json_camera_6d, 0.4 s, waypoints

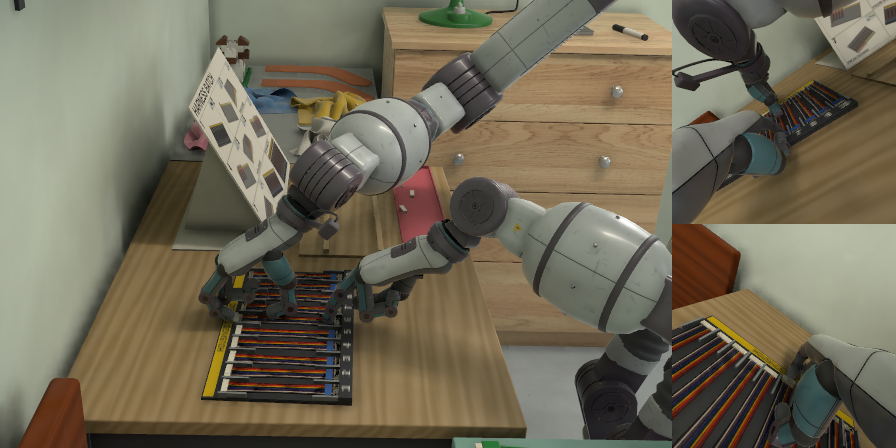R -129 144 1313, 0 91 42, -100 3 -6, 28, tips 24 26 133, 24 93 136, 9 54 93. L 69 157 1287, -10 90 43, 100 9 3, 0, tips 44 -96 117, 41 -139 148, 7 -50 81. Base. Camera 697, 3 -91 -42
{"right": {"position": [-0.129, 0.144, 1.313], "rotation": [0.064, 0.421, -0.905, -0.998, 0.027, -0.058], "gripper": 0.028, "thumb": [0.024, 0.026, 0.133], "index": [0.024, 0.093, 0.136], "middle": [0.009, 0.054, 0.093]}, "left": {"position": [0.069, 0.157, 1.287], "rotation": [0.015, -0.432, 0.902, 0.995, 0.095, 0.029], "gripper": 0.000, "thumb": [0.044, -0.096, 0.117], "index": [0.041, -0.139, 0.148], "middle": [0.007, -0.050, 0.081]}, "base": [0.000, 0.000, 0.000]}

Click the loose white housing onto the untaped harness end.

{"right": {"position": [-0.125, 0.149, 1.314], "rotation": [0.064, 0.425, -0.903, -0.998, 0.005, -0.068], "gripper": 0.026, "thumb": [0.024, 0.026, 0.134], "index": [0.025, 0.089, 0.135], "middle": [0.009, 0.055, 0.093]}, "left": {"position": [0.074, 0.172, 1.292], "rotation": [0.016, -0.414, 0.910, 1.000, 0.018, -0.010], "gripper": 0.000, "thumb": [0.044, -0.096, 0.117], "index": [0.037, -0.109, 0.156], "middle": [0.007, -0.050, 0.080]}, "base": [0.000, 0.000, 0.000]}
